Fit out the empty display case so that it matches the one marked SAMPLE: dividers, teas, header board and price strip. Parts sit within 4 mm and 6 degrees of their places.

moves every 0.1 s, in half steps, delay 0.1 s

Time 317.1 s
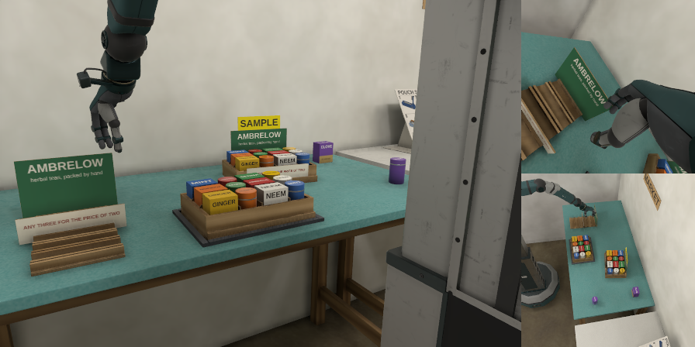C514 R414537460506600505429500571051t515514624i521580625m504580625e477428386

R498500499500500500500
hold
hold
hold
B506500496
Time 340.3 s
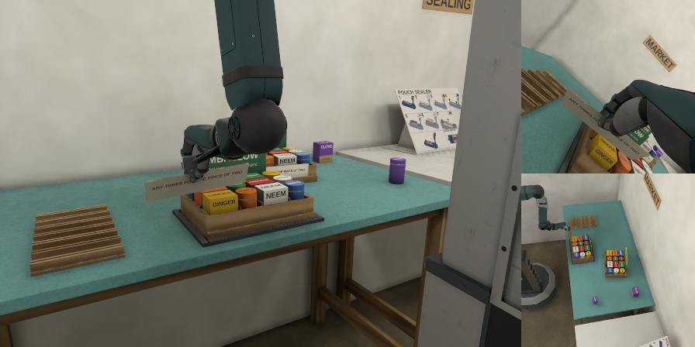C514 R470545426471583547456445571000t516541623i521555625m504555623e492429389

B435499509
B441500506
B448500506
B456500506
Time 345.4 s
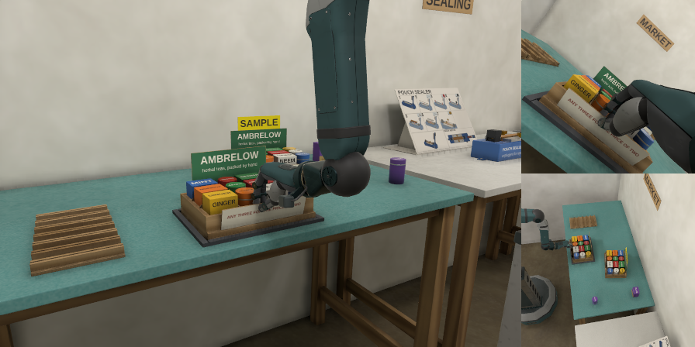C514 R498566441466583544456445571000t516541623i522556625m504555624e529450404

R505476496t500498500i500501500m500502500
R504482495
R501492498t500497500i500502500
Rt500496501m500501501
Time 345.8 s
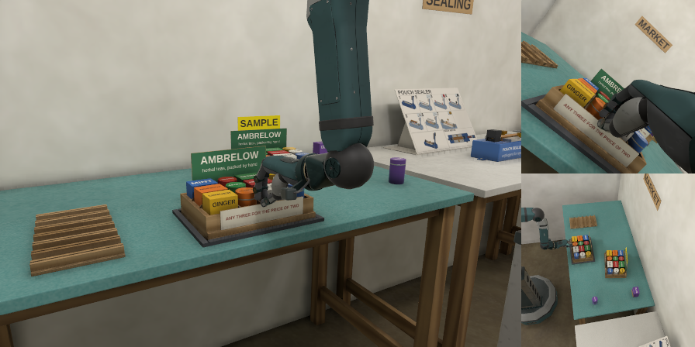C514 R499562440466583544456445571003t516539623i522557625m504557624e529446404

R499500502m500501501
R502498501t499492501i500507500m500507501
R508480503498502499500t499481500i500518500m500517500
R519460509494504495500m500517500
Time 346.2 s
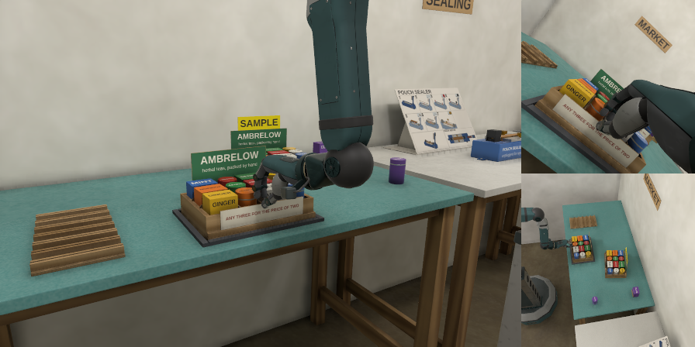C514 R499562441466583544456445571014t515533624i522562625m504562625e529446404

R543446522483510490500
R568442535473516483500
R581438542467520481500
R584440541466520482500
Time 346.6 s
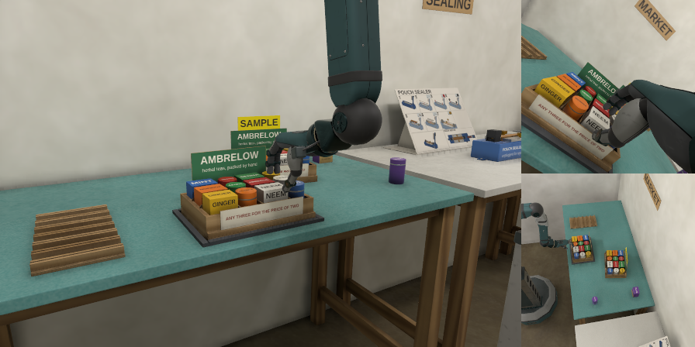C514 R510551445477591534458459581044t515518624i522576625m504576625e534430409

R577446537469520485500
R568456532472516487500
R551466525480512490500
R534478518488508493500
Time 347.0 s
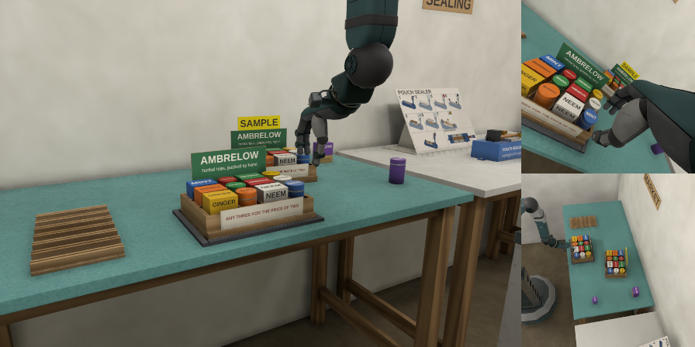C514 R525540452490598516467481592044t515517624i522576625m504576625e545408411

R519488509492504497500
hold
hold
R502502501
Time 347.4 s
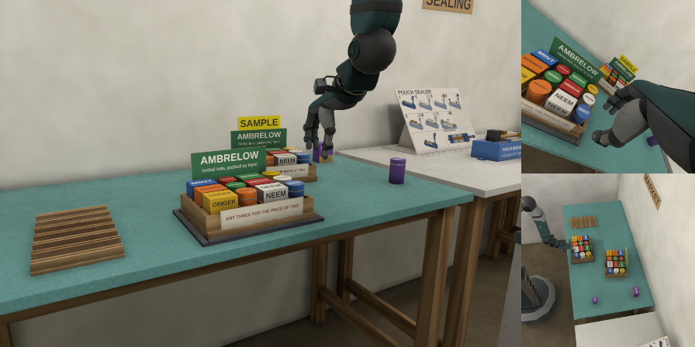C514 R528538453492599512469486594044t515517624i522576625m504576625e549403410

hold
hold
hold
hold
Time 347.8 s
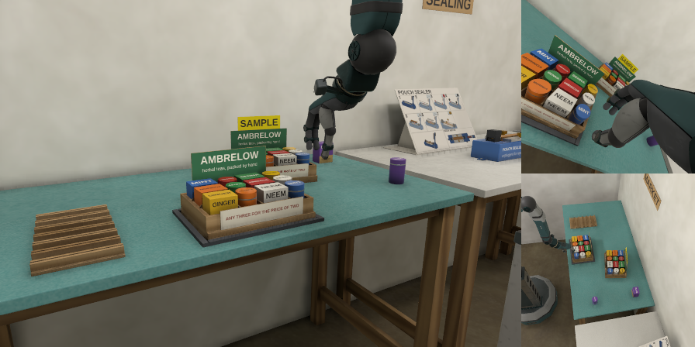C514 R528538453492599512469486594044t515517624i522576625m504576625e549403410

hold
hold
hold
hold
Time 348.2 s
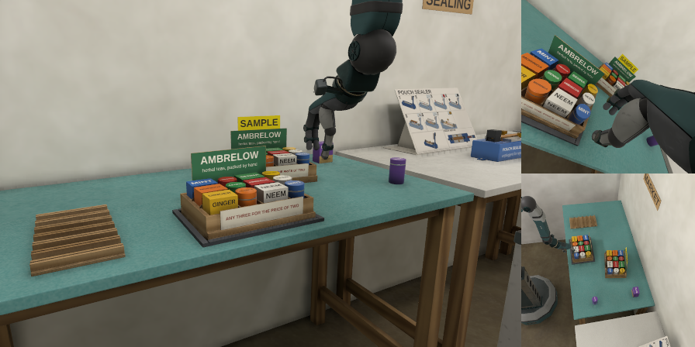C514 R528538453492599512469486594044t515517624i522576625m504576625e549403410

done
